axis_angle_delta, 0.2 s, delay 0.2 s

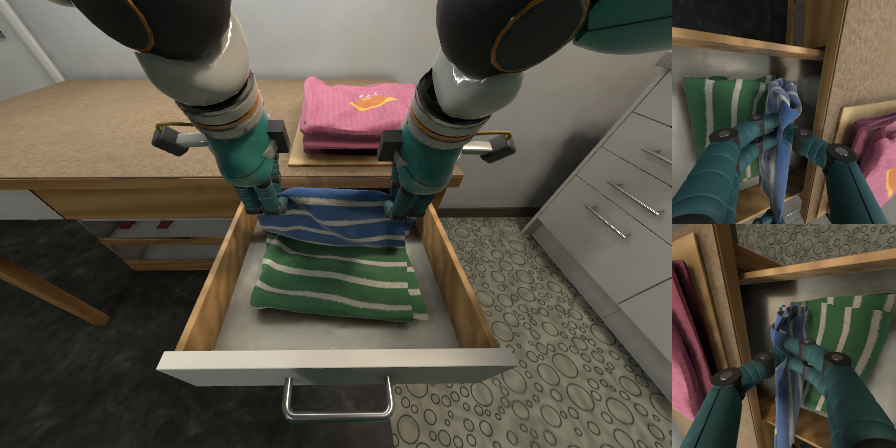R 449 -90 832, 43 0 -90, -90 -2 -43, 0, tips 0 -7 144, 12 6 147, -12 9 146. L 452 90 841, 43 0 -90, 90 0 43, 0, tips 0 6 143, 12 -10 146, -12 -11 145. Base. Head 0 46. Camera 189 0 1043, 70 0 -72, 0 -100 0

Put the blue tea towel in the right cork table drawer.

right position: -1.7 -0.1 -1.6; rotation: 0.71 -0.71 0.00 0.7; thumb: 0.0 2.0 -1.2; index: 0.0 -2.0 -1.0; middle: 0.0 -1.7 -0.8
left position: -1.8 0.0 -1.3; rotation: 0.01 -0.72 0.70 0.7; thumb: 0.0 -1.8 -1.0; index: 0.0 1.8 -0.8; middle: 0.0 1.6 -0.7
base: 0.0 0.0 0.0
